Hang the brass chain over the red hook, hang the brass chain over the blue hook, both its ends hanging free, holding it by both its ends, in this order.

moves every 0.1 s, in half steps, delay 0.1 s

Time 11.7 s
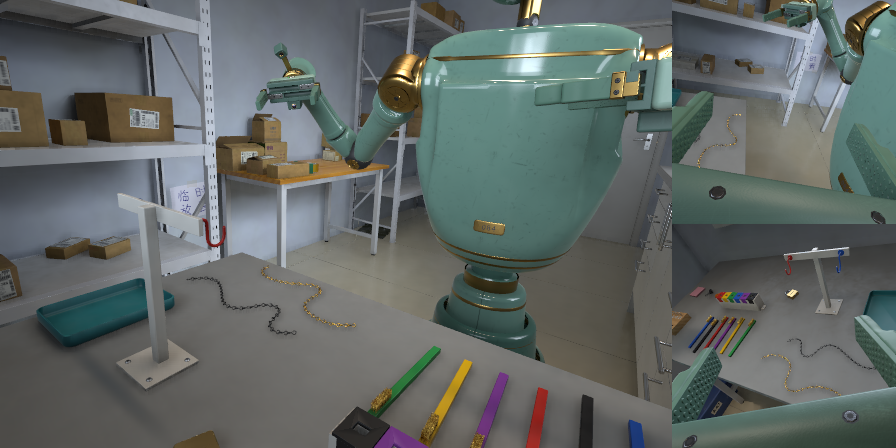C516 R472494462497535406401513508110e517526539 L570491373431511572572499569110e664524357

hold
R500506500 L500506500
R500520498e508508508 L500522498e510510494
R498538498e510518510 L500538498e514524488
R500548498e512528506 L500546498502500500500e512536486
R500546500e514532502 L500546500e510538488
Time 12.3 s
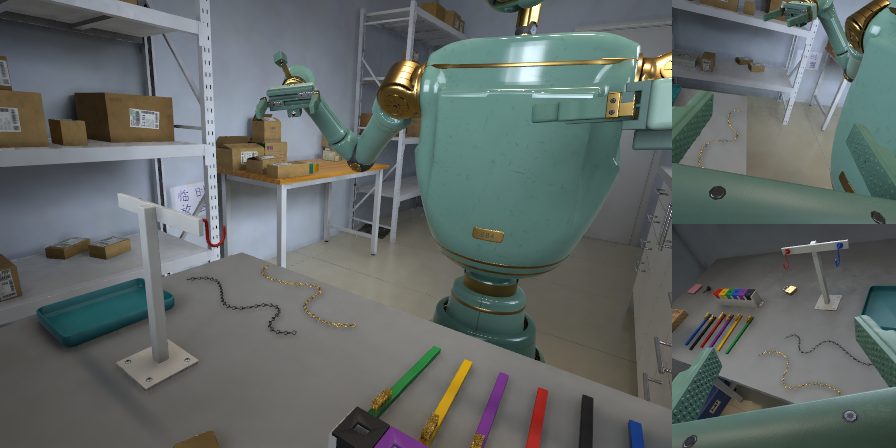C516 R472500462497535407401513508110e519528540 L570497373431511572572499569110e666527356

R502536504e510530500 L502538502500500500500e506536486
R502520504e506518502 L502520504e504522488
Re504504504 L502504502498500500500
hold
hold
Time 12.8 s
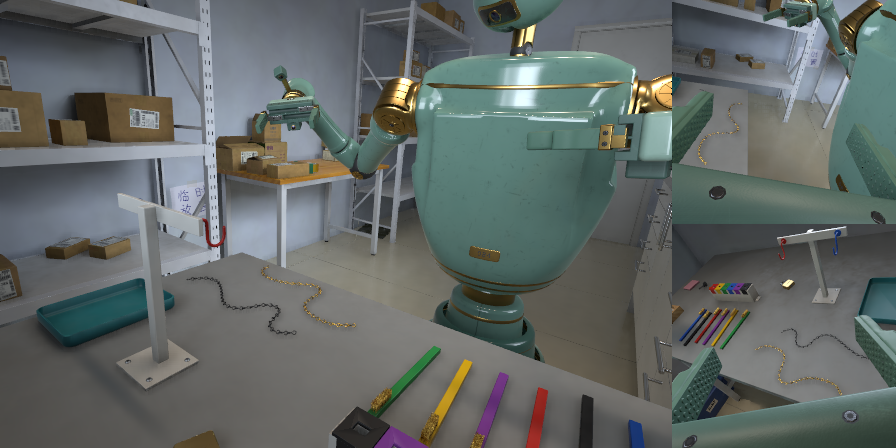C516 R472506462497535406401513508110e521534541 L570504373431511572572499569110e667534353

hold
hold
R496516500504502500495 L486516504498496494495
R490534498510504500485 L472534509496492488485
R486550492514504500500 L458550513493486482500
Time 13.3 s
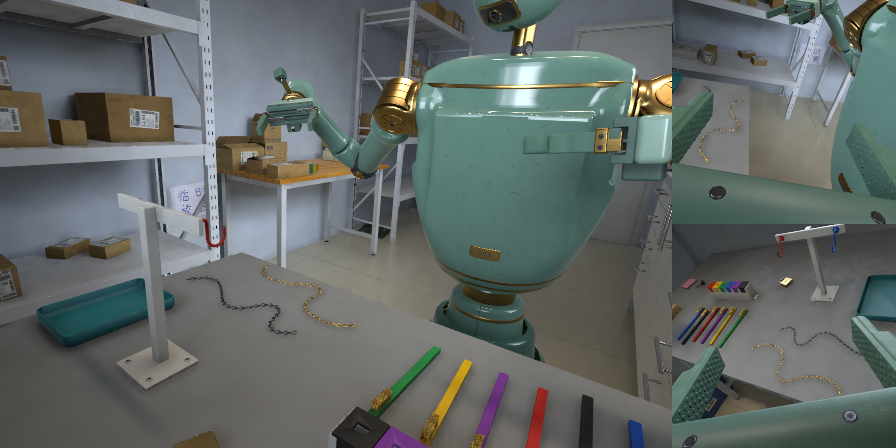C516 R471508462496537407401513509095e522534541 L568506374431514571571498570110e667534353

R482562491518506499489 L450562516491482476474
R482570491520506499500 L445570518489480474500
R484570491522506497489 L444570516487480474489
R486570488522508497500 L442572516487478474500
R488570488522508499490 L442574516487476474490
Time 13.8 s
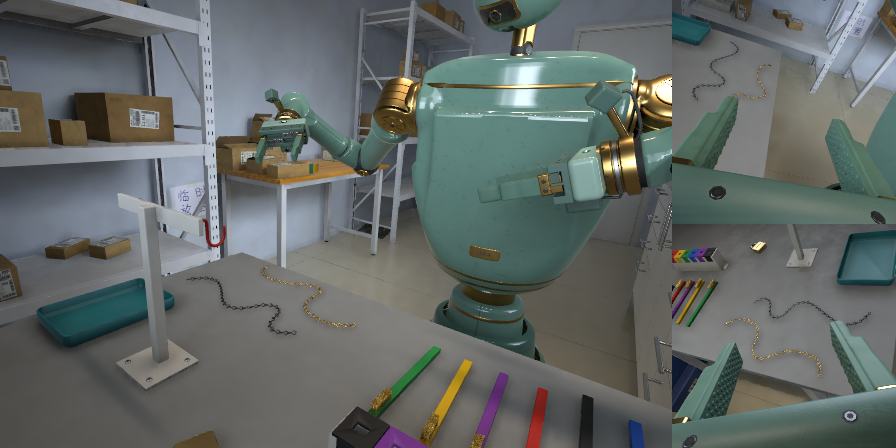C516 R467526459492552415402512516073e523531543 L554523378425535557558491581073e662534351

R490570488522508499500 L443574518489476474500
R492568488522508499489 L444570516489476474489
R494568488522508499500 L444570516487476474500
R496566488522508499490 L444572516487474476490
R500566486522508499500 L444572514487474476500
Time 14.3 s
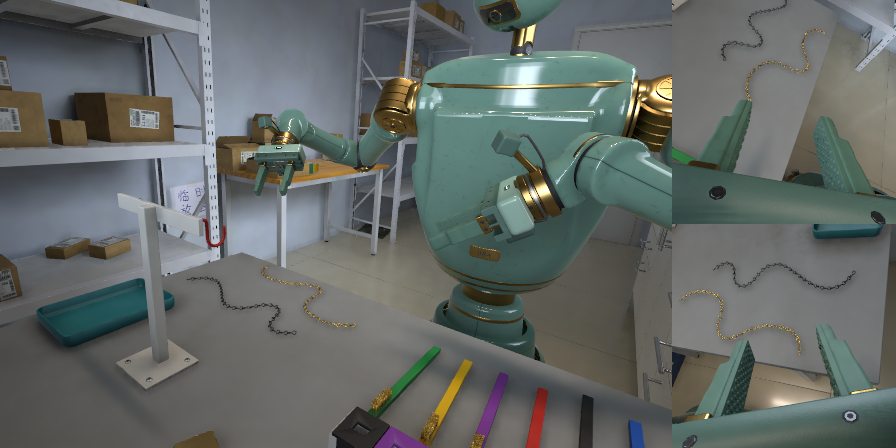C516 R464544456487568428404509525042e521528544 L538543382426556536536488592042e648536349

R502566486520508501491 L446570514487472478491
R504566486520508501500 L446570514487472478500
R505564484522508499500 L446570516487472478500
R505560484520508499500 L446566514487474480500e419502521
R508556486518508499500e471508485 L450564516489474482500e416462497
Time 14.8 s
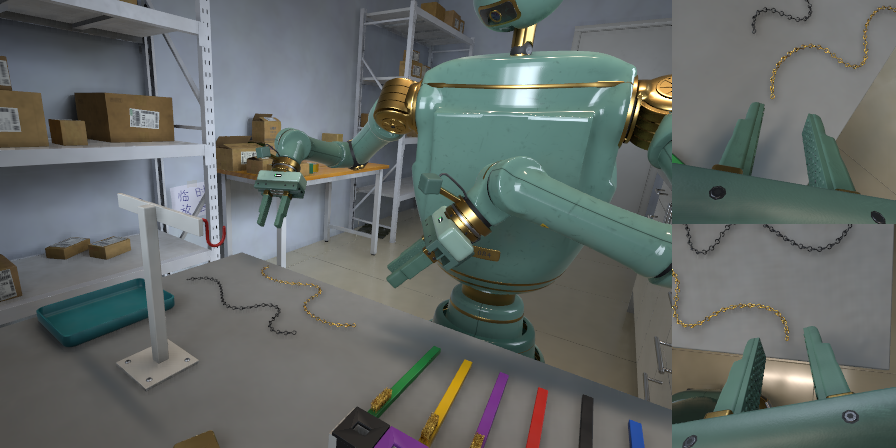C516 R465562451483580443406504533033e515527543 L523562386433573512511494599033e627540352

R508544490516506499500 L462552511492478486500e423434481
R506532492512504502500 L474536503492484490500e439436482
R504516496 L488518500496492494500e466462493
hold
R502498500
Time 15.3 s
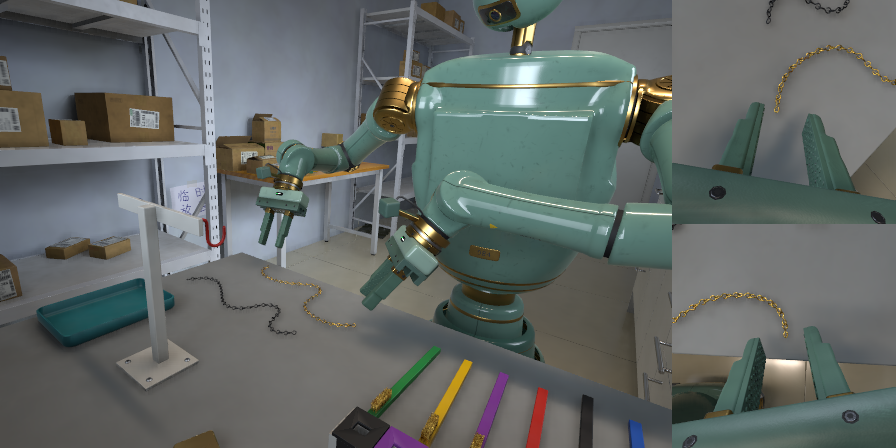C516 R466571449480585452407500537033e509528540 L516572388439579499497499600033e611529351

hold
R500502498 L498502500
R498512492 L490512498
R496524486502500498500 L482522497498500500500
R493532482 L476526495
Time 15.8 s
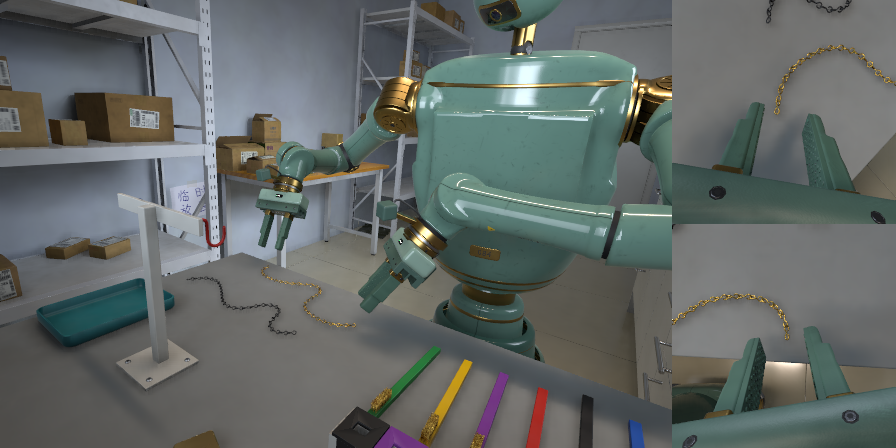C516 R466573448481585452407500537033e509529539 L514573388439579499497499600033e610529351

R493532482 L474526495498498498500
R495526484 L478524497
R496522488 L484522499500500500500
R498520490 L488518500
R498518490 L488516500
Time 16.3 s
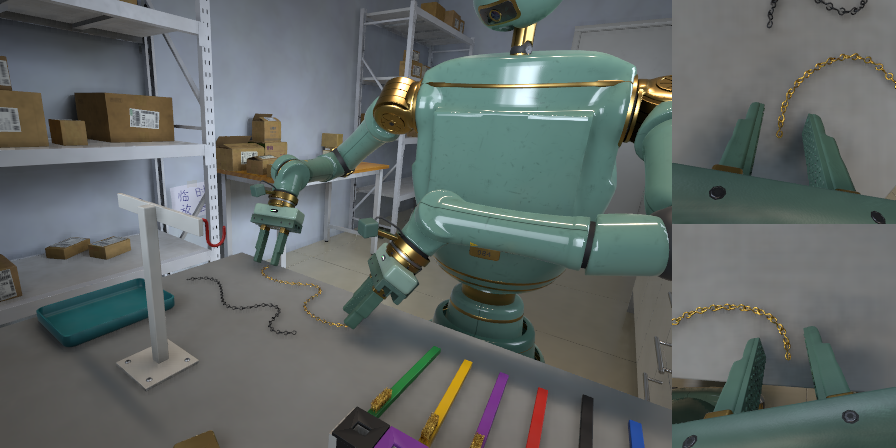C516 R464581444481586452407501537033e505532535 L508580387440580498496500600033e606532355

R498512492 L490512498
R498508496 L494508500
L494506500
R498508496500500500467 L494508500500500500467
R500506498 L496506498
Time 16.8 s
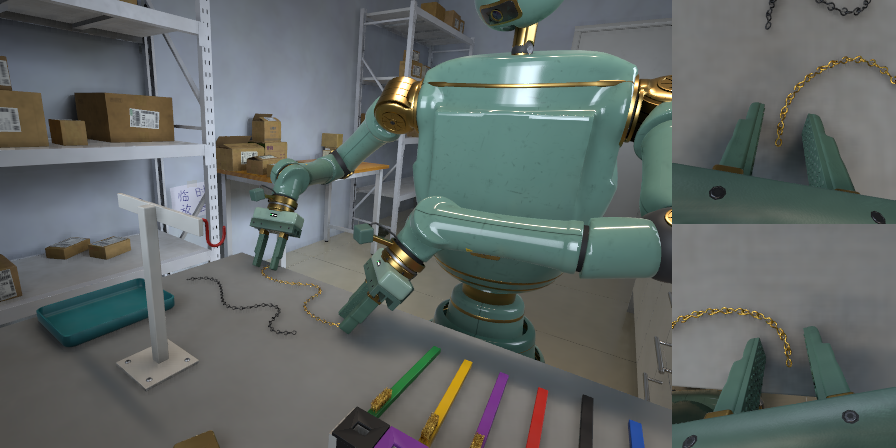C516 R464582443481586453407500538033e504533534 L507582387440580498497500600029e605533357

hold
R498504498 L498504496
hold
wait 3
R496494496 L498498496
R496484496 L498490494
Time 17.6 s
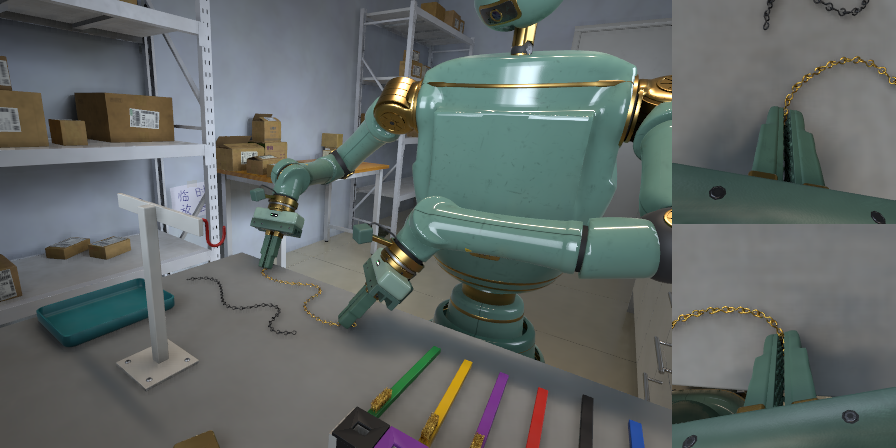C516 R464582443481586453407500538004e504533534 L507582387440580498497500600004e605533357

R498466496498502500500 L498474496
R498450496 L500458498
R496432494498502500500 L498442494500498502500e489454478
R492418490500504500500 L496434492e485440474
R490408486498504500500 L494426490500498500500
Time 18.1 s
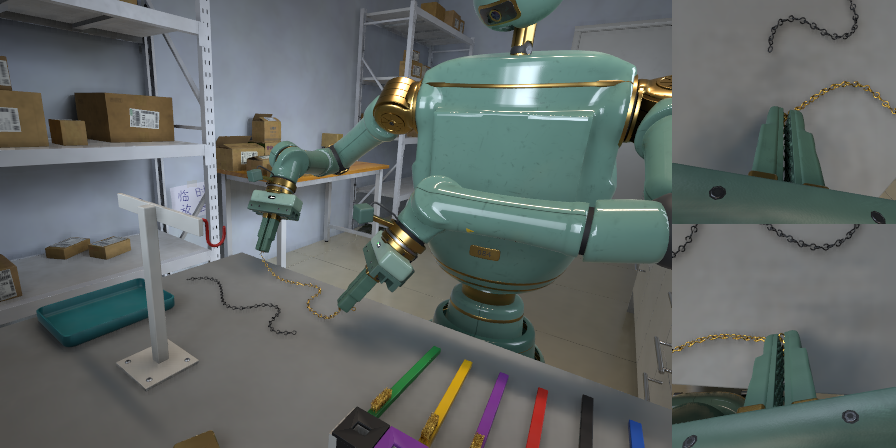C516 R463570441480585452408501539004e501530534 L506572386439579497496500600004e604528354

R487402484498504502500 L494418488
R485400478498504502500 L491416484500498500500
R481400473498504502500 L489418480
R475402467496504502500 L485422474500498502500
R473408463496506500500 L483424471
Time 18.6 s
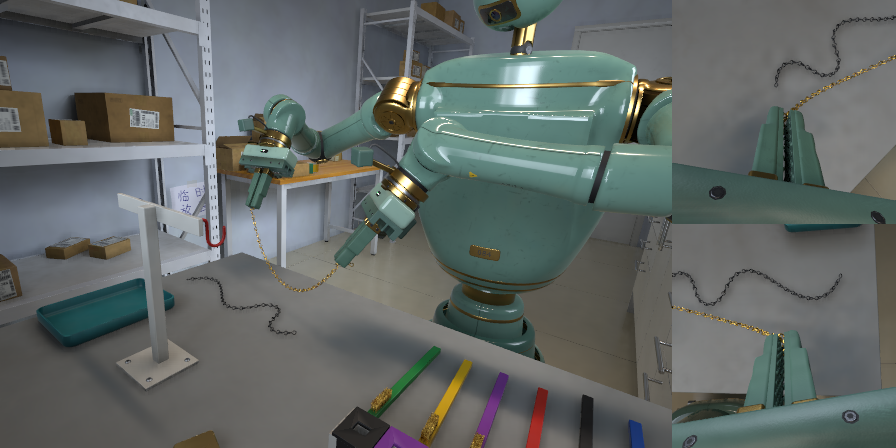C516 R459544436477584451409500543004e488522530 L503551382439579496494500600004e601513349

R471408459496506500500 L481424467498498502500
R467410455498506502500 L479424465498496502500
R464412453496506504500 L479426463
R464414451496506504500 L479428461500498502500
R462418447496506502500 L477432459500498504500
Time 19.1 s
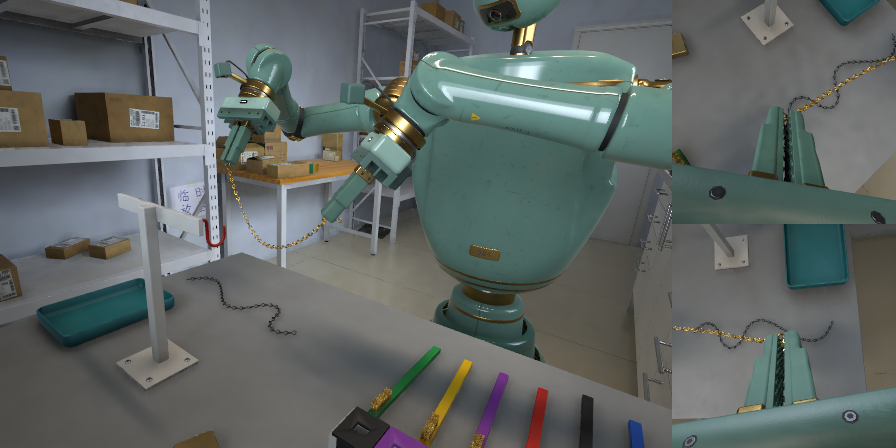C516 R450521424473583450412500547004e472505519 L498531372438578495492500600004e598501348

R460420445496506502500 L475432457500496504500
R456424441494506504500 L474438453
R454432437494506504500 L474444451498496502500
R452446434496506504500 L470456447
R450458430496508504500e492434438 L468468445498496504500
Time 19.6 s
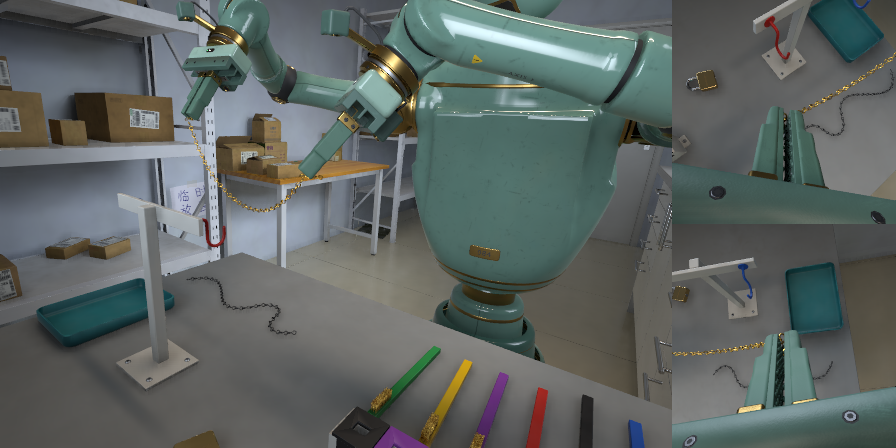C516 R439501408469581450415500552004e465481506 L491515360436577493489500599004e595491349

R448474432494508504500e492454434 L470480445
R452484434494506502500 L472488449
R460492445496504502500 L477496457500498502500
R467498457496504504500 L481498465498496502500
R477502473 L487500476
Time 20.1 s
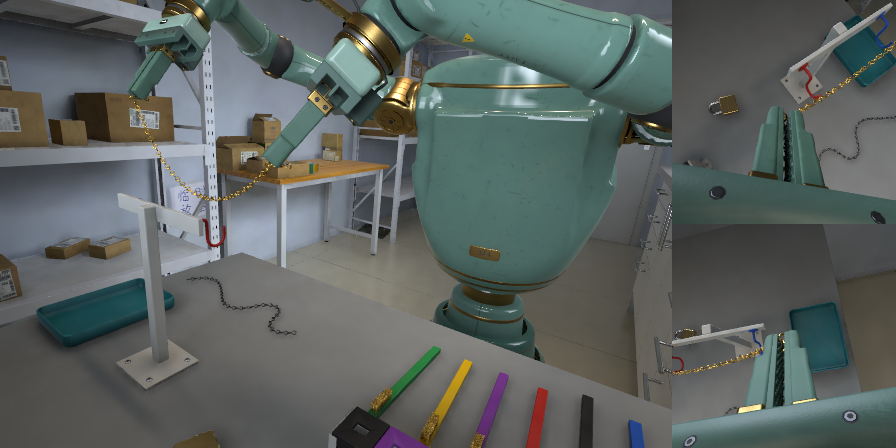C516 R427496391466579449418501557004e463467489 L484512347435576492488500599004e590488353

R485502484498502502500 L492500486
R494500494 L496500494500500502500
hold
hold
L502498502
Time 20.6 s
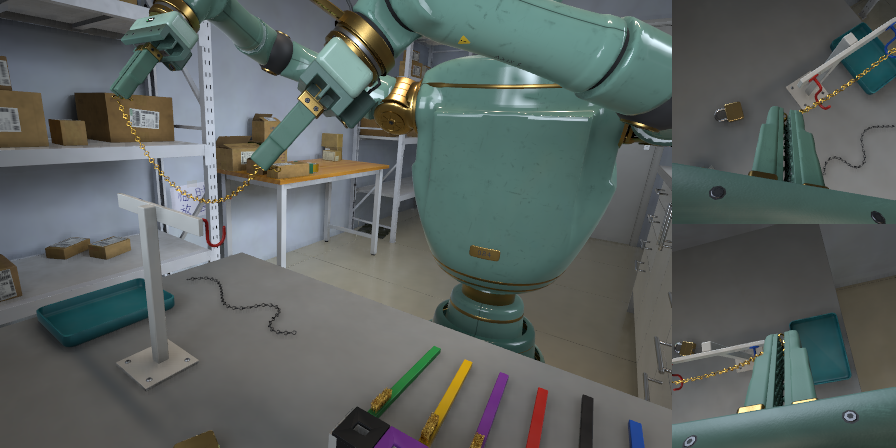C516 R424496387464578449418500558004e463466484 L482512344435575491487500599004e588488355

hold
hold
hold
L502496502
hold
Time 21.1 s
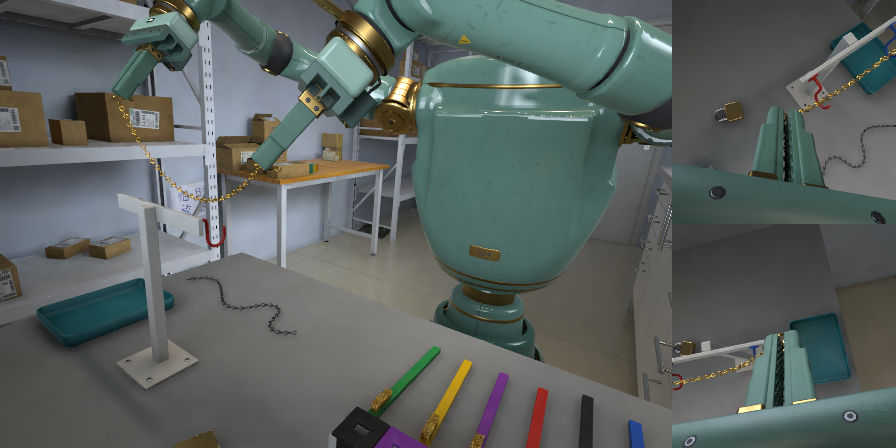C516 R424497387464578449418500558004e463466484 L482512344435575491487500599004e588488355

R502498502
hold
hold
hold
hold
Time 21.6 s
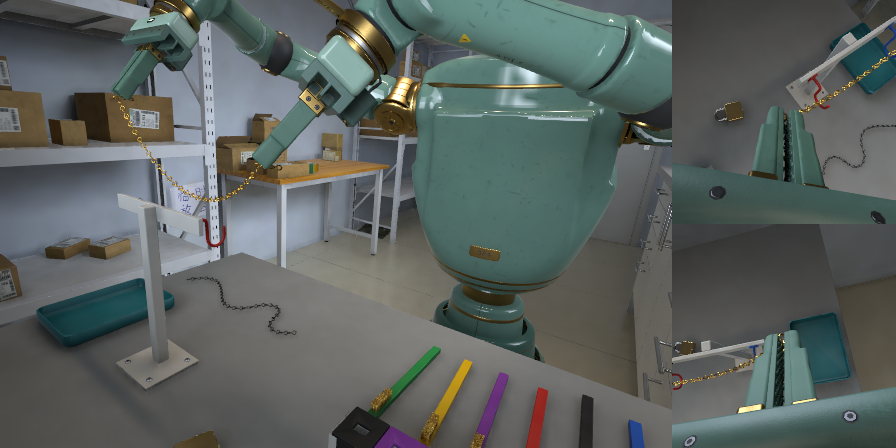C516 R424496387464578449418500558004e463466485 L482511344435575491487500599004e588488355

hold
hold
hold
hold
hold
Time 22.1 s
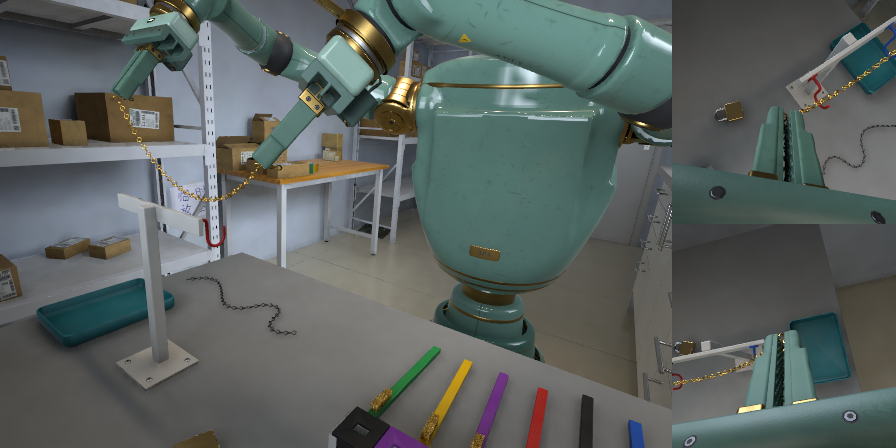C516 R424496387464578449418500558004e463466485 L482511344435575491487500599004e588488355

hold
hold
hold
hold
hold
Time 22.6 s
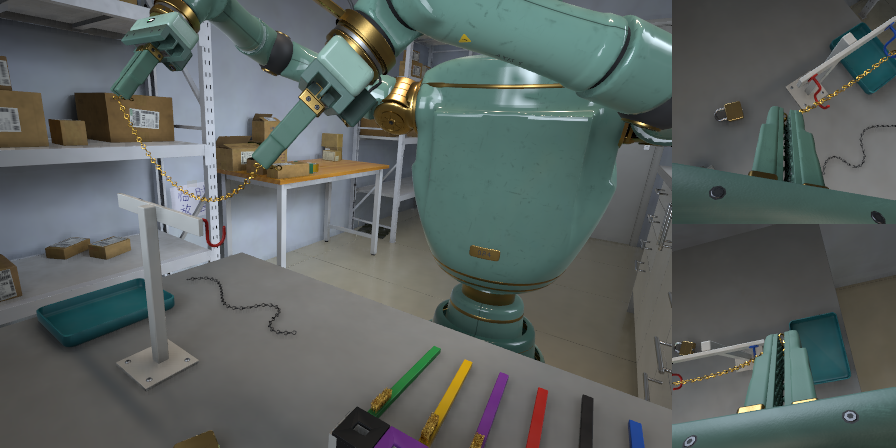C516 R424496387464578449418500558004e463466485 L482512344435575491487500599004e588488355

hold
hold
hold
hold
hold
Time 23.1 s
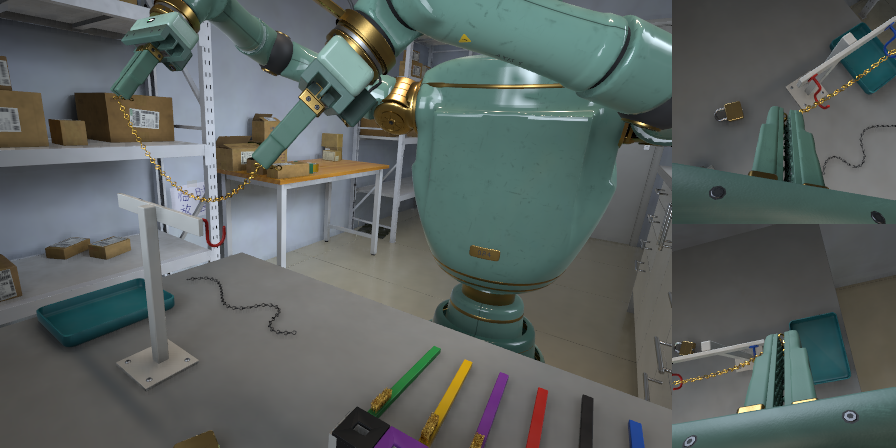C516 R424496387464578449418500558004e463466485 L482512344435575491487500599004e588488355

hold
hold
hold
hold
hold
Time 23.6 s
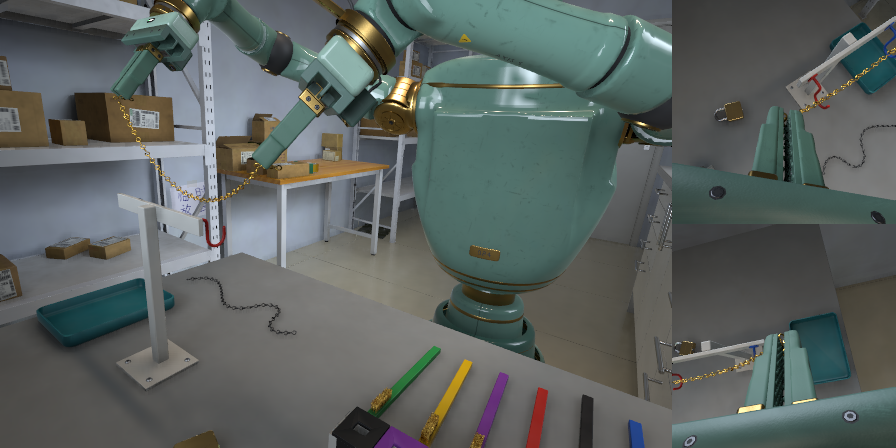C516 R424496387464578449418500558004e463466485 L482512344435575491487500599004e588488355

R504506500 L498512502500498500500
R506514498 L496524504500494500500
R506522498 L494536504500492500500
R506526498 L496542504500490500500
R504528500 L500544502500490500500
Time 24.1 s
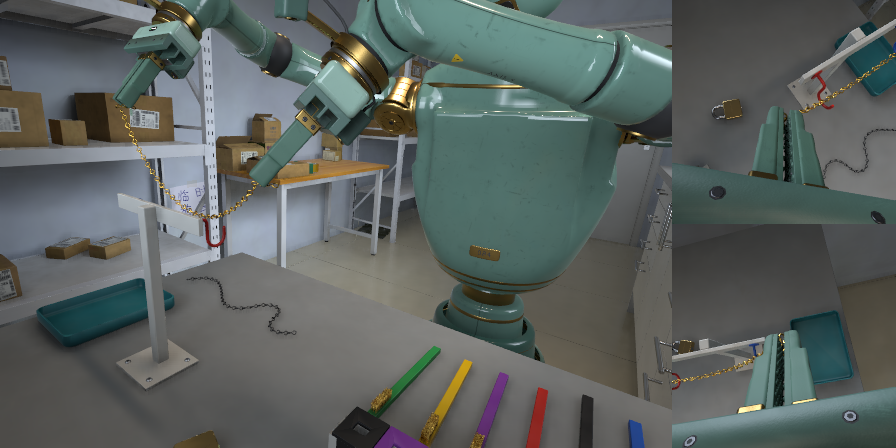C516 R425500387464578449418500558004e463467485 L481517345435575488483500598004e588490355

R502528502 L502544500500490500500
R500522502 L504548498500492500500
R500516502 L506552498500494500500
R500510502 L506556498500496500500
R500506502 L506562500
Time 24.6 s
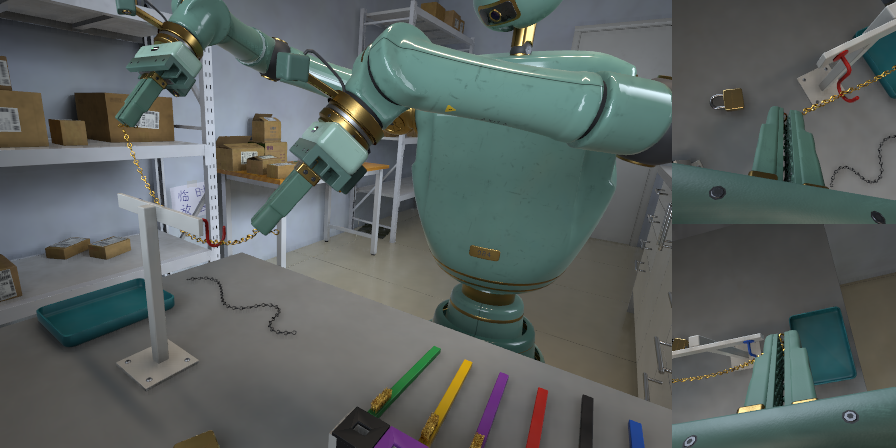C516 R425506387464578449418500558004e462469485 L482531344436575483475500597004e588498355

R500506502 L498564504500498500500
R500508502 L490564508
R498512502 L482560515
R498514502 L479554519
R498518504 L471548523
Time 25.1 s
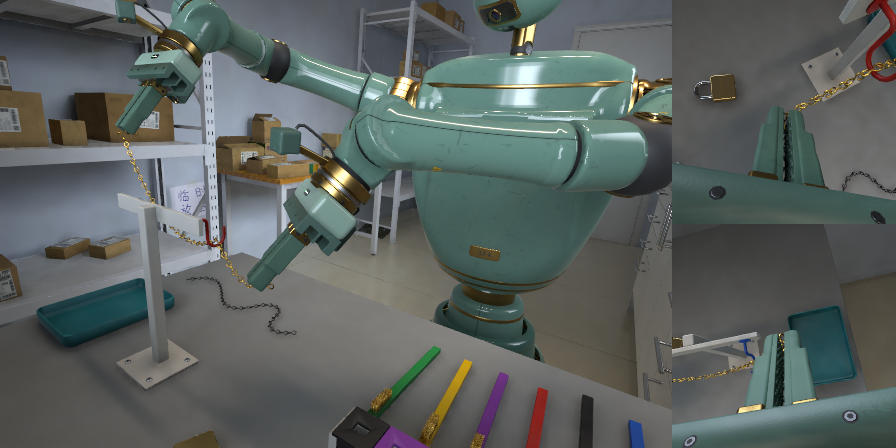C516 R425509387464578449418500558004e462470486 L479548346437576483474500597004e587507357

R496524506e496518508 L463542527
R492538508 L463534529
R490550508 L469524525
R490558508 L482514515
R490560508
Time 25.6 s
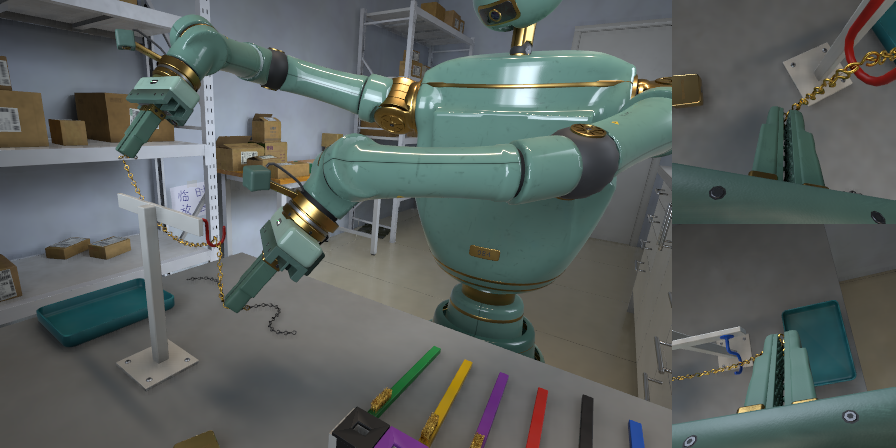C516 R423519389464578449418500558004e461474487 L471558353437576483474500597003e578511369

R492564508500498500500 L500498500
R494566506
R498564502498498502500
R502562500498498502500
R508562498498496502500
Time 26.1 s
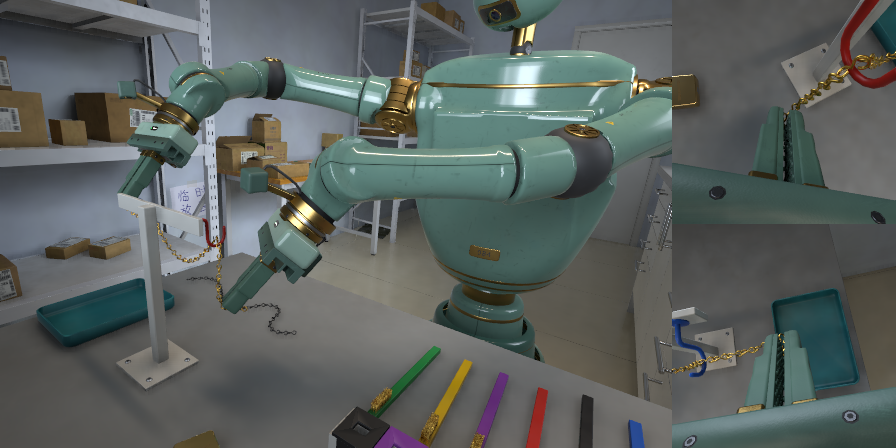C516 R421537390464578448418500557004e460479487 L470558353437576483474500597003e577511371

R512560494496494502500
R522556485494492502500e495504482
R531550477494490504500e499494478
R537542473492490506500e497494470
R537536475492490504500e499498474
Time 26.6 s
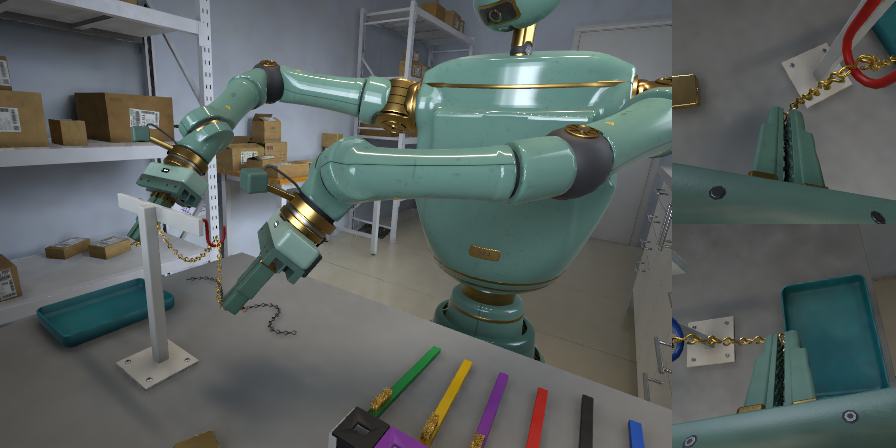C516 R426552386466574443414500551004e459482483 L470558352437576483474500597003e577511371

R529530481494490502500e497506478
R522520487496494502500
R514512494
R506500498500498500500
hold
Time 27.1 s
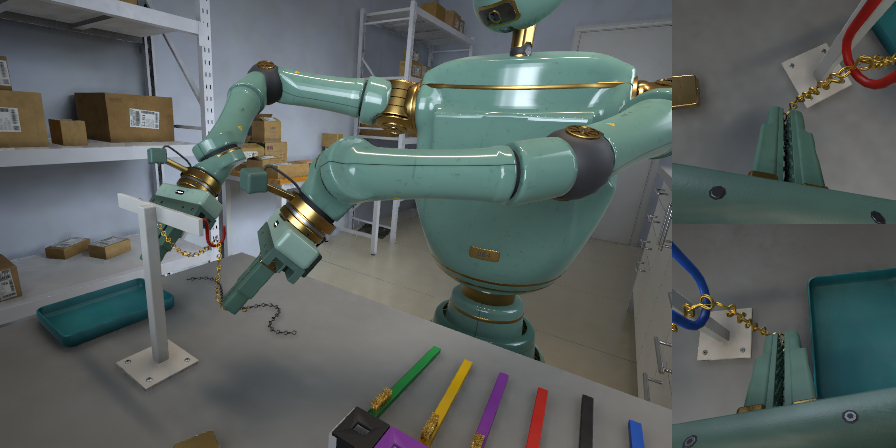C516 R432558382468571438412500547004e458483479 L470558352437576483474500597003e577511370

hold
R500498500
R500498500
hold
hold
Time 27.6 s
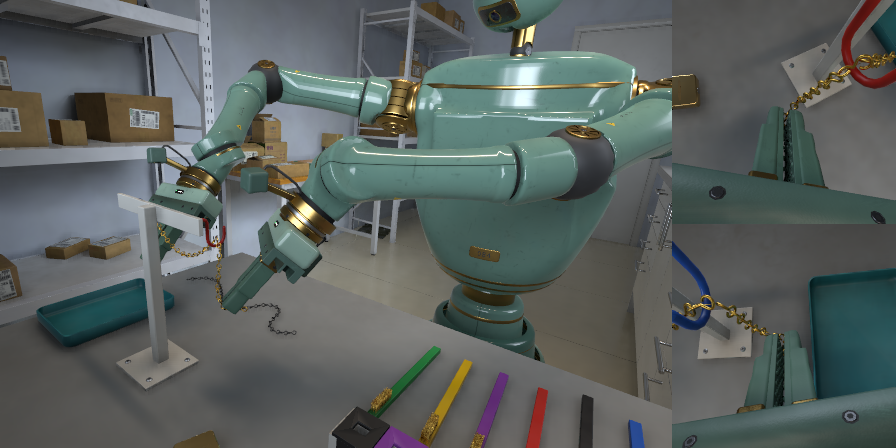C516 R432558382468572438411500546004e458482479 L470558353437576483474500597003e577511370

R502500500500500500518 L500498502500500500518
hold
R500498502
L502500500
R500496504500500500512 L506496500500500500511
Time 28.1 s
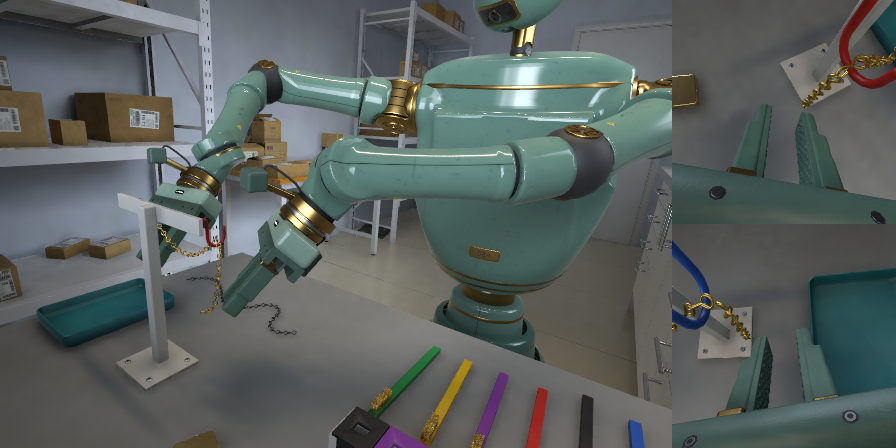C516 R432558382468572438411500546022e458482479 L470558353437576483474500597021e577511371

R501486516 L518486499
R503472532500500500517 L534472499500500500518
R504454550 L554456500e554496438
R508446560500502500513 L566444502500500500513
R514442562 L568438504
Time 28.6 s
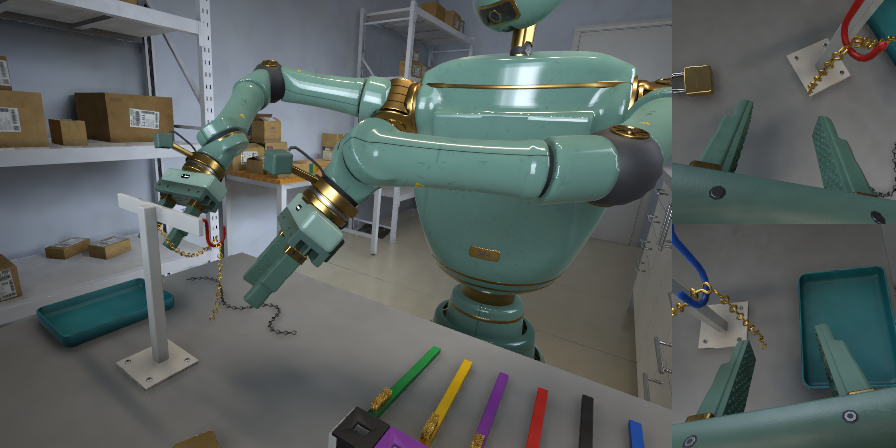C516 R432551390468572438411500546063e459481487 L479551352437575482474500596063e584511361

R516446558500500500506 L562440504500500500506
R514456546 L550452504
R511470532 L536464505502502498500
R507484516 L520482503
L506494502
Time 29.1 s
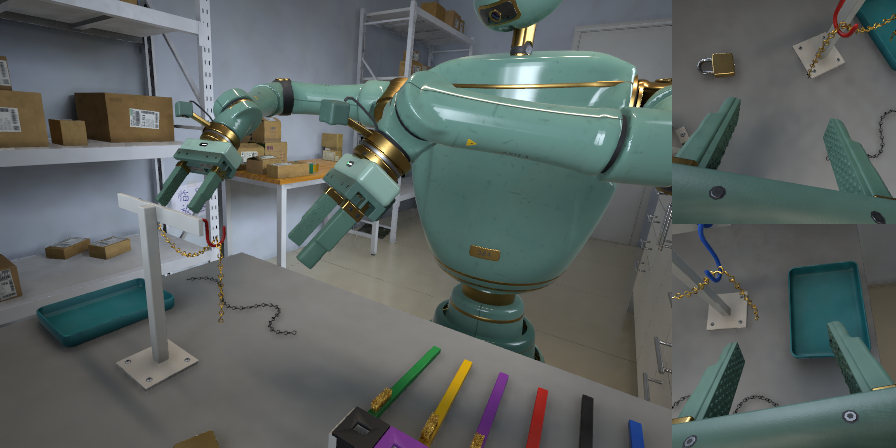C516 R435539402467571438411500546070e464488506 L492538353436575483474500597069e597505349

hold
R500498500500500498500 L500498500
hold
hold
hold
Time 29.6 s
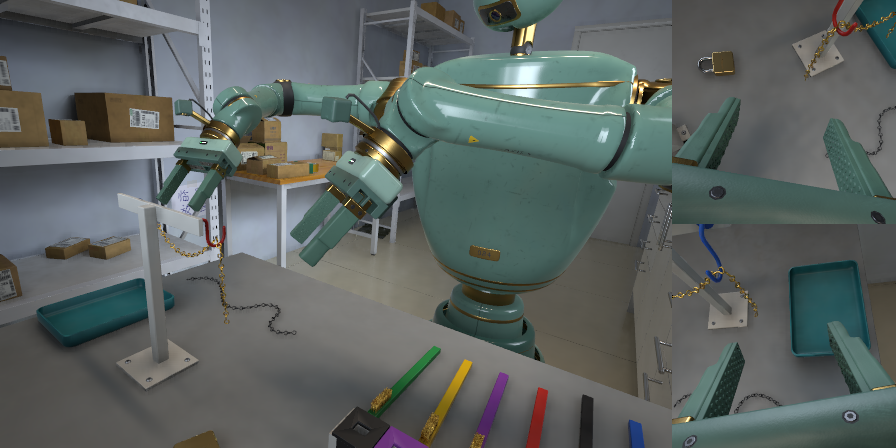C516 R436539402468572438411501546070e464489507 L492538353437576483474500597069e597505349

hold
hold
hold
hold
hold
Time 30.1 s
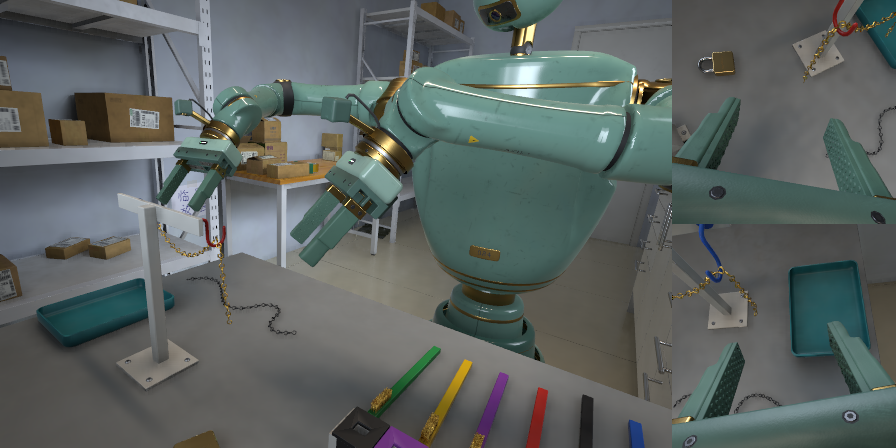C516 R435539402468572438411501546070e464489507 L492538353437576483474500597069e597505349

hold
hold
hold
hold
hold
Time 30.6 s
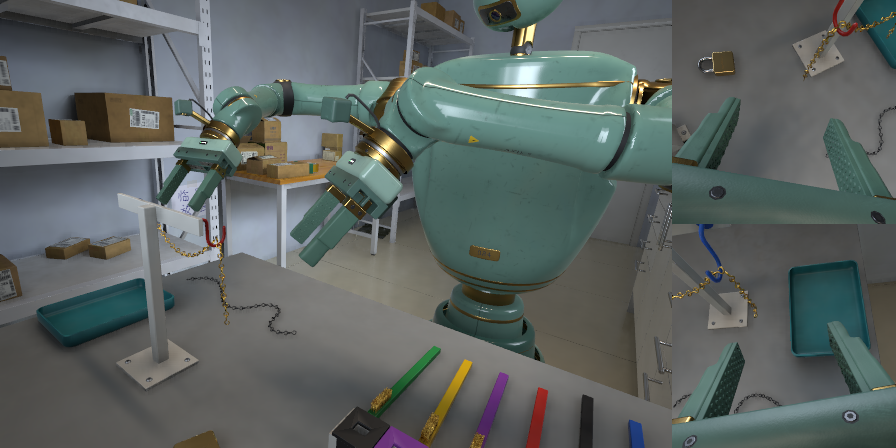C516 R435539402468572438411501546070e464489507 L492538353437576483474500597069e597505349

hold
hold
hold
hold
hold
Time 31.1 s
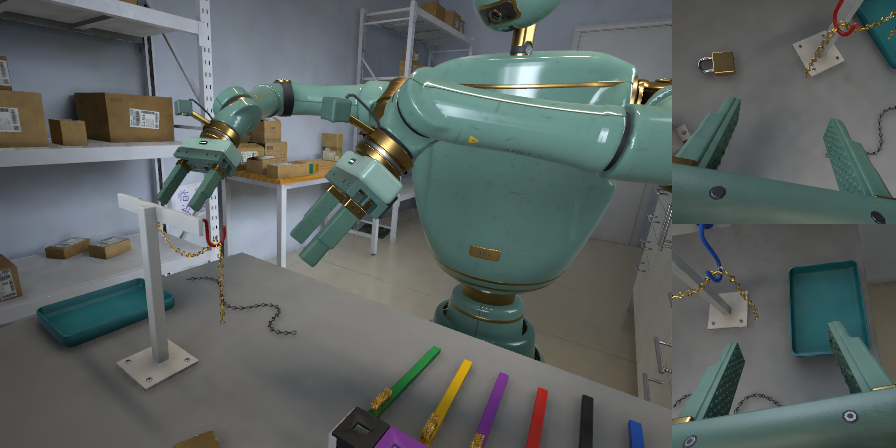C516 R435539402468572438411501546070e464489507 L492538353437576483474500597069e597505349

done
